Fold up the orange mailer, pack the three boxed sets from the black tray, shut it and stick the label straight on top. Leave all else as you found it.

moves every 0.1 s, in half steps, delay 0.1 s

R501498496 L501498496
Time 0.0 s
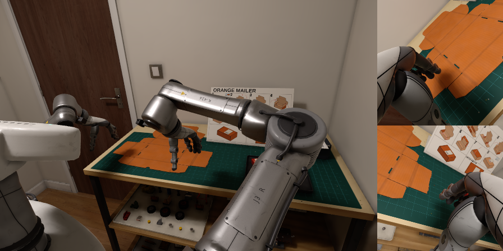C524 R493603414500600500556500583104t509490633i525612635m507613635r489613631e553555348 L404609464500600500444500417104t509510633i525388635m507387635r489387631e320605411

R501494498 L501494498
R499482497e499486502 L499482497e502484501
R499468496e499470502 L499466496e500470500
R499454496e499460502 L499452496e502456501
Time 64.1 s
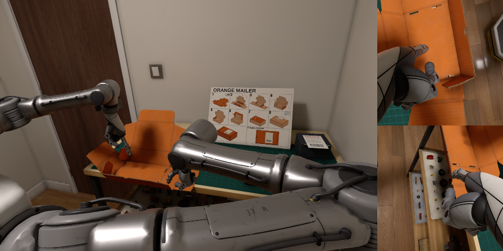C524 R497621386515597480444525579000t529590595i529655604m506544569r490541563e560560309 L410605449433574490427433490000t529409594i529343602m505457569r489459564e340558431

hold
R499500497
hold
L499496496
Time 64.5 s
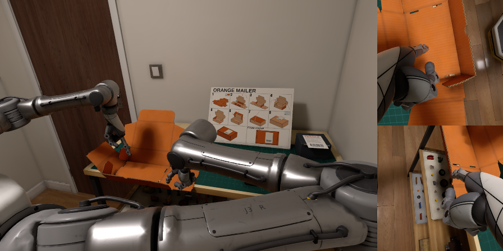C524 R496621386515597479444526579000t529590595i529655604m506544569r490541563e560561309 L410605449434574490427433490000t529409594i529343602m505457569r489459564e340558431

L498496495
hold
L497498497
R498498499
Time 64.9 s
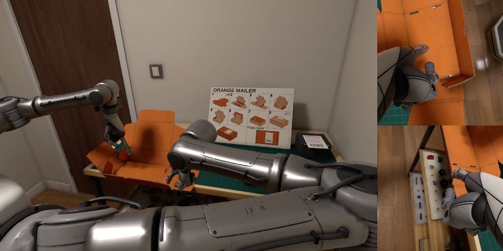C524 R496621386515597479444526579000t529590595i529655604m506544569r490541563e560561309 L410605449434574490426433490000t529409594i529343602m505457569r489459564e340558431

hold
L500510500
L509544503
L516576508
L518584508500502500500
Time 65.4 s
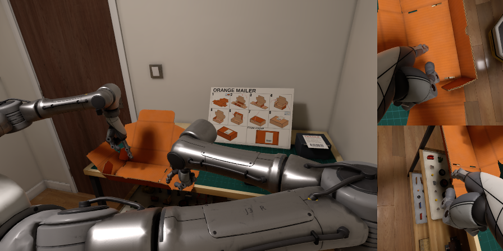C524 R496621386515597479444526579000t529590595i529655604m506544569r490541563e560561309 L412613450434574490427433490000t529409594i529343602m505457569r489459564e342563431

L513574505
L506552500
L501532498
L497522497
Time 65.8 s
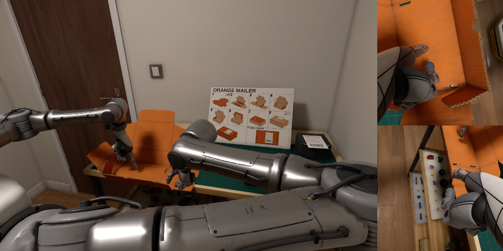C524 R496621386515597479444526579000t529590595i529655604m506544569r490541563e560561309 L414625451433574491427433490000t529409594i529343602m505457569r489459564e345570431

L496520499
L498522499
L498522499i501500499
L496522499i501496495
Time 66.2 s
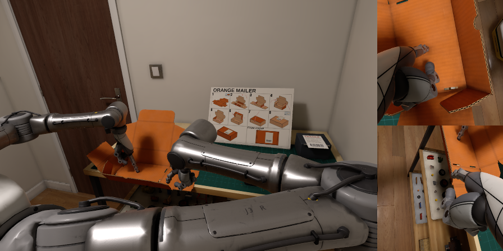C524 R496621385515597479444526579000t529590595i529655604m506544569r490541563e560561310 L414628451435576491425435490000t529409594i529344604m505457569r489459564e343572431

Li501496493
Li501497495
Li500498496
R503508499502500501500 Li499499499
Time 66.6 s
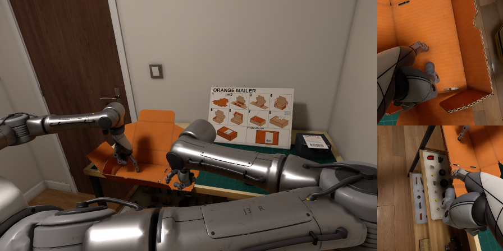C524 R496621386515597479444526579000t529590595i529655604m506544569r490541563e560561310 L414629451438578492423437490000t529409594i530344602m505457569r489459564e342573431

R503538497507500505500e502558477 Li498500502e525504502
R506566494512500508500e502594458 Li497504507
R503580497516502510500e498588457 Le525496502
R487582508516502510500 Li496505506
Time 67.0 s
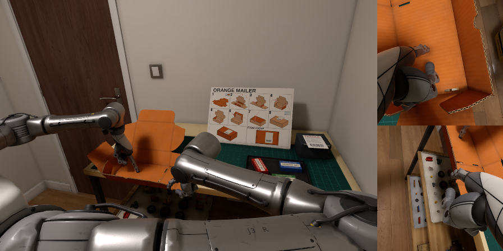C524 R497633385510599486443517581000t529590595i529655604m506544569r490541563e560575303 L415629451438578492422438490000t529409594i528346606m505457569r489459564e342573431

R472566526512500508500 Li498499498
R467540546 Li499495494
R478510558503498499500 Li500495494
R498490561499492497500 Li501495494
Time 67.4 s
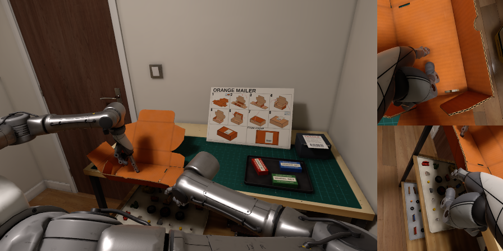C524 R491642394506599491443511581000t529590595i529655604m506544569r490541563e558588310 L414629451438578492423437491000t529409594i529345605m505457569r489459564e342572431

R513478566497484497500 Li501495494
R515466579494476494500 Li501495493
R502458585491470490500
R481456578488468487500i499502498 Li502496493
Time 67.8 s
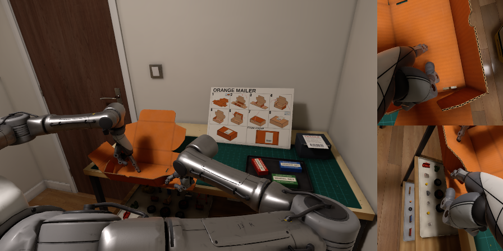C524 R494636410512598487431518570000t529590595i529653606m506544569r490541563e555584327 L414630451437577491423437490000t529409594i529340599m505457569r489459564e342572431

R459456564485472482500i498503497 Li503496493
R437460546484478478500i498504496
R424474522486486480500i499504495 Li503496493
R420500493492494487500i501503496 Li503496493
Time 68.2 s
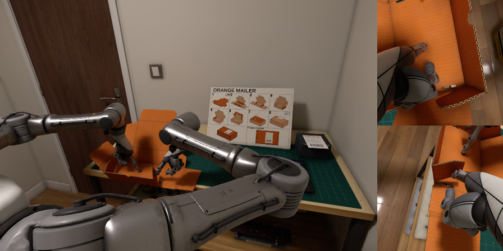C524 R483629420528594479424535554000t529590595i527657603m506544569r490541563e545580351 L414630451437577491423437490000t529409594i530339597m505457569r489459564e342572431

R433514479i504503495
R465510484i506504493 Li502497495
R506498500i508504493 Li501498497
R545484518501500503500i507504493 Li501500500
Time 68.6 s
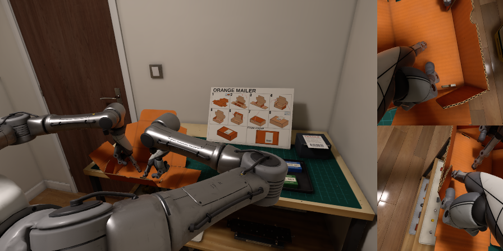C524 R475630417531593479424537554000t529590595i531657602m506544569r490541563e542582355 L414630451437577491424436490000t529409594i531336591m505457569r489459564e343572431

R571480521502502505500i503504493 Li499506509
R584488508507504511500i498505493 Li497510515
R587494511507502509500i496501498 Li496511515
R587486537502498501500i496499502 Li496511515
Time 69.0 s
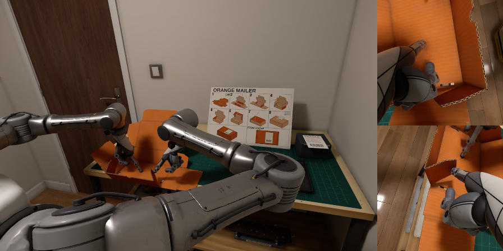C524 R492627421525595482423531556000t529590595i532661597m506544569r490541563e548579346 L415630451437577491423436490000t529409594i529338595m505457569r489459564e343572431

R582478562494496492500i497495507 Li496511515
R576476575491496488500i498495506 Li498512515
R576476575494496487500 Li499512515
R576474573494494487500 Li500512515
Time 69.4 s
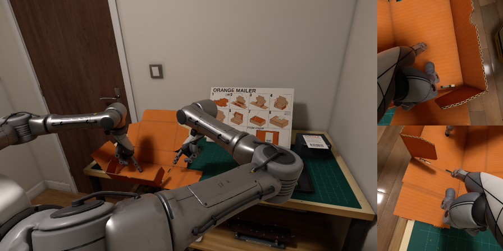C524 R510623435531593478423537552000t529590595i529655604m506544569r490541563e544575354 L415630451438578492423437491000t529409594i529340598m505457569r489459564e343572431

R567478570495496490500 Li501512514
R540488567498498493500 Li501510512
R523498563 Li502507509
R514500562
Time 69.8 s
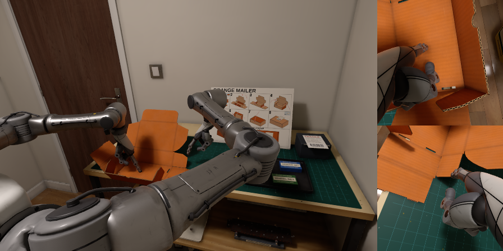C524 R521621449534591476424542550000t529590595i529655604m506544569r490541563e535572366 L415629451438578491423437490000t529409594i530341600m505457569r489459564e342572431

R502506554 Li501505506
R480520533 Li501502503
R462532517 Li500500499
R456536512 Li499497497
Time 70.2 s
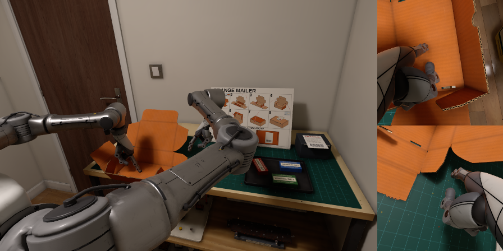C524 R518625458535591477424542550000t529590595i529655604m506544569r490541563e528573373 L415630451438578491423437490000t529409594i530340598m505457569r489459564e342572431

R460530501 Li499498497
R470518477e513510488 Li499498497
R480506455 Li498505506
R485502446 Li497508512
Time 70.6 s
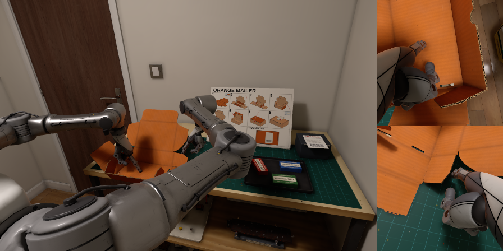C524 R512629454536590477424543550000t529590595i528655604m506544569r490541563e531575370 L414630451437577491423436490000t529409594i530337594m505457569r489459564e342572431

R483504445499502502500i501500501 Li497511515
R481504445499506502500i502499502 Li498512515
R472504440502512505500i503498503 Li499511514
R461504429504520508500i503498503 Li500506508
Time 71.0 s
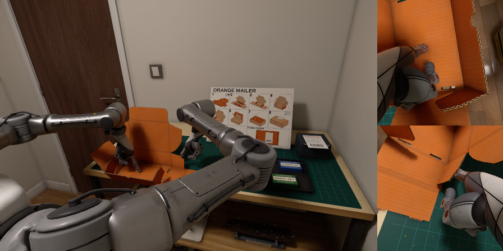C524 R508630442533591477426540554000t529590595i529655605m506544569r490541563e539578360 L415629451438578492423437490000t529409594i529344603m505457569r489459564e343572431

R447504427505528510500 Li501500500
R427504436506534508500i502499500 Li502497495
R412502461502532505500i503505493 Li502495493
R407502493499524504500i503505493 Li502495493
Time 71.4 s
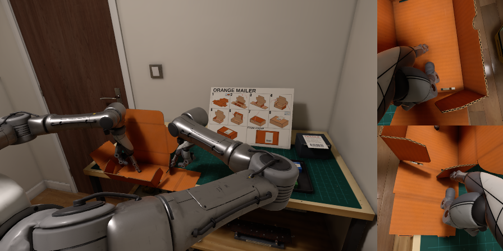C524 R493631429523594475439534571000t529590595i530653607m506544569r490541563e544582352 L415629451437577491423437490000t529409594i530341599m505457569r489459564e342572431

R417504526499514502500i502505492e461512552 Li501496493
R439506553500506500500i500503495e450506563
R462506555i497501498e456504553 Li499502502
R483504530i495499503 Li497510513
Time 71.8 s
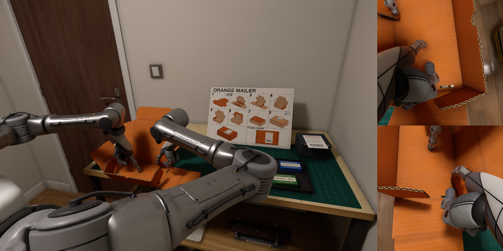C524 R479632438521594472444535575000t529590595i531658599m506544569r490541563e535584363 L414630451437577491423437490000t529409594i531338594m505457569r489459564e342572431

R507498492i495496507 Li496511514
R534490446i496496507 Li496510512
R554488425499500504500i497492510 Li495510512
R569490431497504508500
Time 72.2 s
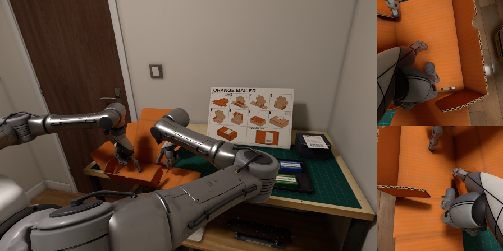C524 R483630430520595474442533575000t529590595i533659599m506544569r490541563e542583355 L415629451438578492423437491000t529409594i528341599m505457569r489459564e342572431

R570494452493512514500i490491511 Li497508510
R553490474488520521500i486497504 Li499508510
R534486488486524527500i487505493 Li502508510
R522484491490526528500i490505493 Li503509511
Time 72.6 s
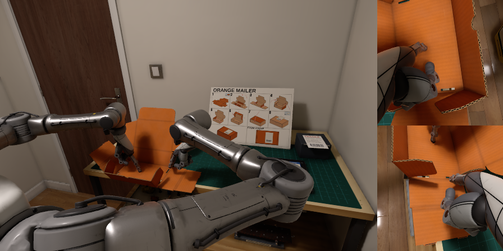C524 R494627423502595469445527579000t529590595i522652609m506544569r490541563e549582343 L415629451438578492423437490000t529409594i528342600m505457569r489459564e342572431

R512490489492526529500i500505493 Li503510512
R503496491496524530500i508505494 Li502513514
R496502494498524529500i510505494 Li502512513
R491506495498526529500i508505494 Li501509511
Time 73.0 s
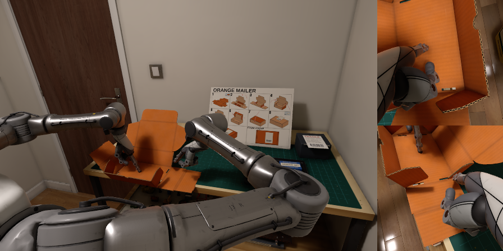C524 R494626421475591468455519587000t529590595i526655605m506544569r490541563e552584335 L415629451438578491423438490000t529409594i530343602m505457569r489459564e342572431

R485508495500526530500
R482508498500526530500i502502497 Li500507508
R482506498500526530500i500499500 Li499503504
R483504500500526530500i500498502 Li499501501
